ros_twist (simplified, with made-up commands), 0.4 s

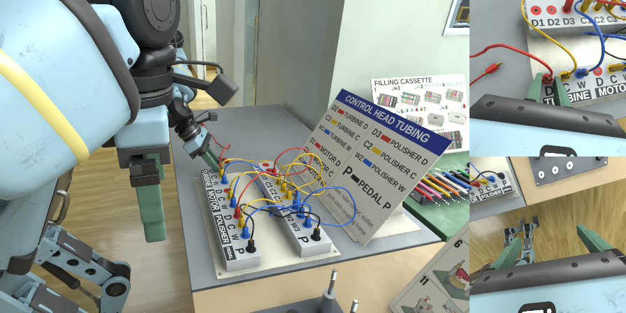R 299 -381 311, 0 0 -100, 0 -100 0, 110. L 454 121 58, 55 -18 -81, -33 -95 -1, 23. Base. Camera 326 -694 525, 20 86 -47, 98 -22 1

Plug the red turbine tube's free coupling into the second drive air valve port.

right_twist: {linear: {x: 0.000, y: 0.000, z: 0.000}, angular: {x: 0.00, y: 0.00, z: 0.00}}
right_gripper: {position: 0.110}
left_twist: {linear: {x: -0.017, y: 0.004, z: 0.031}, angular: {x: 0.00, y: 0.00, z: 0.00}}
left_gripper: {position: 0.029}
cmd_vel: {linear: {x: 0.000, y: 0.000}, angular: {z: 0.000}}
